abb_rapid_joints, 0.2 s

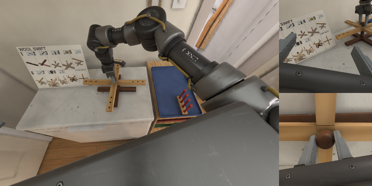R joints 98 -8 -114 60 -71 19 76, 589 5 984, 1 0 -100, -99 10 -1, 33. L joints -25 48 56 116 -58 29 -144, 410 480 1144, 77 -63 -8, -61 -68 -41, 110. Torso joints 802. Base. Head -19 57. Camera 117 -22 1484, 52 -18 -84, -32 -95 0
T_ROB_R: MoveAbsJ [97.8,-8.4,-114.0,60.1,-71.4,18.8,76.0], vmax, fine, tool0;
T_ROB_R: g_MoveTo 32.8;
T_ROB_L: MoveAbsJ [-24.9,48.2,56.2,115.8,-57.5,28.9,-144.4], vmax, fine, tool0;
T_ROB_L: g_MoveTo 110.0;
Set_torso [801.8];
Set_base [0.0,0.0,0.0];
Set_head [-18.8,56.9];

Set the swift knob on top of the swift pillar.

T_ROB_R: MoveAbsJ [97.4,-8.4,-113.5,59.9,-71.9,18.2,102.8], vmax, fine, tool0;
T_ROB_R: g_MoveTo 29.3;
